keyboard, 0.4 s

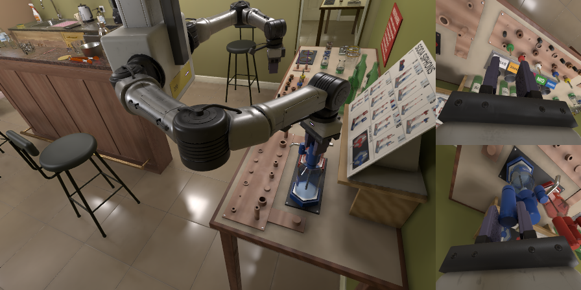R 231 461 507, 1 100 0, -33 0 94, 28. L 212 468 1072, 0 100 0, 8 0 100, 29. Base. Camera 751, -7 65 76, 99 10 0

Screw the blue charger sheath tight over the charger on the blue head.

R> x6
